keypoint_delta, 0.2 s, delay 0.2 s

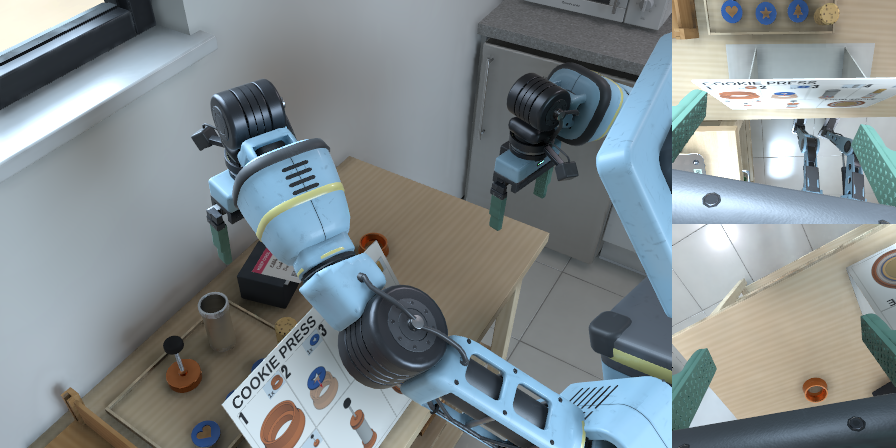R 277 770 865, 0 100 0, -76 0 -65, 110. L -138 642 683, -6 100 7, 76 0 65, 110. Base. Camera 1130, -3 68 74, 100 5 0

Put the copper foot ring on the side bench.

R496501503500500500500500500 L496502504500501499500501499 B575517400
